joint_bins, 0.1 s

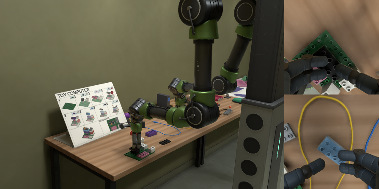R joints 8 11 73 -40 -80 -93, 526 -351 43, 0 0 -100, -3 100 0, 20, tips 0 -19 129, 12 18 131, -12 18 131. L joints -3 -12 97 28 -54 132, 440 160 38, 2 1 -100, 76 -65 1, 11, tips 0 14 128, 12 -14 130, -12 -14 130. Torso joints 738. Base. Camera -494 1161 672, 64 -72 -26, -74 -67 2

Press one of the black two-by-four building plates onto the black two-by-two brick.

128 128 128 128 128 128 41 128 128 128 128 128 128 128 128 128 128 128 128 128 128 128 0 128 128 128 128 128 128 128 128 128 128 128 128 128
